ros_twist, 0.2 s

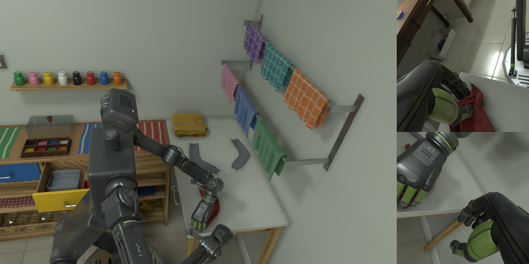R 429 -251 265, 18 18 -97, 68 68 26, 34, tips 15 22 124, 22 71 125, 4 71 125, -13 72 122, -28 74 109. L 376 -101 185, 2 3 -100, 71 71 4, 14, tips 15 -30 125, 21 -58 126, 4 -59 125, -13 -56 121, -28 -61 109. Base. Camera 68 -898 1383, 25 76 -60, 97 -24 10

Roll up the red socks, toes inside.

right_twist: {linear: {x: 0.000, y: 0.000, z: 0.000}, angular: {x: 0.00, y: 0.00, z: 0.00}}
right_gripper: {position: 0.034}
right_thumb: {thumb_x: 0.000, thumb_y: 0.000, thumb_z: 0.000}
right_index: {index_x: 0.000, index_y: 0.000, index_z: 0.000}
right_middle: {middle_x: 0.000, middle_y: 0.000, middle_z: 0.000}
right_ring: {ring_x: 0.000, ring_y: 0.000, ring_z: 0.000}
right_little: {little_x: 0.000, little_y: 0.000, little_z: 0.000}
left_twist: {linear: {x: 0.002, y: -0.001, z: -0.003}, angular: {x: 0.00, y: 0.00, z: 0.00}}
left_gripper: {position: 0.003}
left_thumb: {thumb_x: -0.001, thumb_y: -0.018, thumb_z: 0.001}
left_index: {index_x: 0.000, index_y: 0.020, index_z: 0.001}
left_middle: {middle_x: 0.000, middle_y: 0.016, middle_z: 0.001}
left_ring: {ring_x: 0.005, ring_y: 0.014, ring_z: 0.001}
left_little: {little_x: 0.000, little_y: 0.016, little_z: 0.000}
cmd_vel: {linear: {x: 0.000, y: 0.000}, angular: {z: 0.00}}
